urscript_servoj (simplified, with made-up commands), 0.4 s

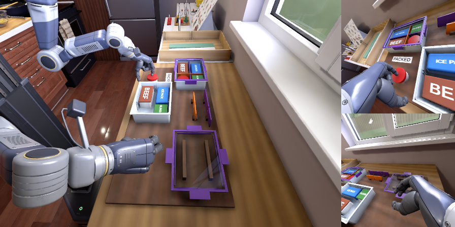R joints 75 4 -48 101 54 -82 -8, 439 -191 146, 0 71 -71, 100 0 0, 20, tips 15 29 125, 23 64 125, 6 64 125, -10 40 66, -22 39 60. L joints 15 -13 -15 115 -25 -78 43, 367 257 71, -5 -6 -100, -71 -70 8, 44, tips 15 -6 124, 15 -87 125, 6 -44 74, -10 -40 66, -21 -39 60. Torso joints 731. Base. Camera 529 -445 513, -4 70 -71, 100 3 -3
right: servoj([1.3024, 0.0658, -0.8293, 1.7690, 0.9477, -1.4253, -0.1360])
right: rq_move(202)
right: set_thumb([0.015, 0.029, 0.125])
right: set_index([0.023, 0.064, 0.125])
right: set_middle([0.006, 0.064, 0.125])
right: set_ring([-0.010, 0.040, 0.066])
right: set_little([-0.022, 0.039, 0.060])
left: servoj([0.2575, -0.2232, -0.2553, 2.0023, -0.4411, -1.3635, 0.7566])
left: rq_move(137)
left: set_thumb([0.015, -0.006, 0.124])
left: set_index([0.015, -0.087, 0.125])
left: set_middle([0.006, -0.044, 0.074])
left: set_ring([-0.010, -0.040, 0.066])
left: set_little([-0.021, -0.039, 0.060])
set_torso([0.731])
set_base([0.000, 0.000, 0.0000])

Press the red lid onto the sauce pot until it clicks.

right: servoj([1.2974, 0.0709, -0.8329, 1.7660, 0.9471, -1.4191, -0.1294])
right: set_thumb([0.015, 0.030, 0.124])
right: set_index([0.024, 0.065, 0.125])
left: servoj([0.2583, -0.2308, -0.2503, 1.9506, -0.4422, -1.3185, 0.7730])
left: rq_move(138)
